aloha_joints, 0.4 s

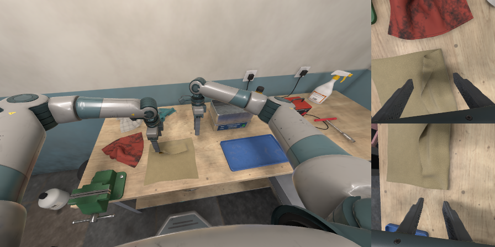R joints 70 28 -76 90 87 -102 -23, 574 -138 1010, -28 2 -96, 95 -9 -28, 45. L joints 84 27 -102 109 -102 78 -12, 542 87 983, 2 0 -100, 100 -9 2, 95. Torso joints 856. Base. Head -8 48. Camera 136 -11 1579, 66 -9 -75, -14 -99 0
[1.465, 0.477, -1.786, 1.905, -1.773, 1.355, -0.203, 0.74, 1.224, 0.496, -1.323, 1.576, 1.524, -1.772, -0.409, 0.35, 0.856, 0.000, 0.000, 0.000, -0.140, 0.839]

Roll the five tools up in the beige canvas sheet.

[1.453, 0.468, -1.768, 1.860, -1.734, 1.356, -0.144, 0.74, 1.262, 0.465, -1.371, 1.485, 1.578, -1.789, -0.551, 0.39, 0.855, 0.000, 0.000, 0.000, -0.140, 0.839]
